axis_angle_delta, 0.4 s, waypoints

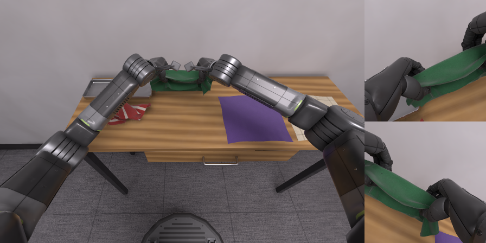R 646 -68 950, 29 22 -93, 95 2 30, 14, tips 15 33 124, 21 62 125, 5 63 125, -12 64 121, -28 59 109. L 649 67 951, 30 -21 -93, -95 0 -30, 15, tips 16 -38 122, 21 -69 124, 4 -66 125, -12 -71 121, -28 -104 102. Base. Head 0 50. Camera 90 -1 1378, 61 0 -79, 0 -100 0

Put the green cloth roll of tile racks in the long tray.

right position: 0.0 0.0 0.0; rotation: -0.46 0.77 0.44 0.1; gripper: 0.0; thumb: 0.2 1.5 -0.5; index: -0.1 -1.0 -0.3; middle: 0.0 -0.4 -0.1; ring: 0.0 0.0 0.0; little: 0.0 -0.1 0.0
left position: 0.0 0.0 0.0; rotation: -0.50 -0.62 0.60 0.1; gripper: 0.0; thumb: 0.1 -0.8 -0.3; index: 0.0 0.3 -0.1; middle: 0.0 0.5 -0.2; ring: 0.0 0.0 0.0; little: 0.0 0.0 0.0
base: 0.1 0.6 0.0
